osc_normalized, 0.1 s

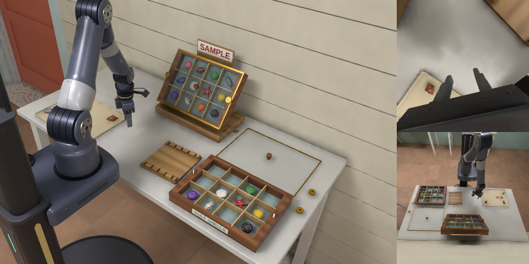R 416 134 888, 0 0 -100, -54 -84 0, 51. Base. Camera -460 -880 1840, 64 47 -61, 61 -79 3

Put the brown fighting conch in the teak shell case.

[0.031, 0.150, 0.000, -0.003, 0.010, -0.050, 0.08, 0.000, 0.000, 0.000]
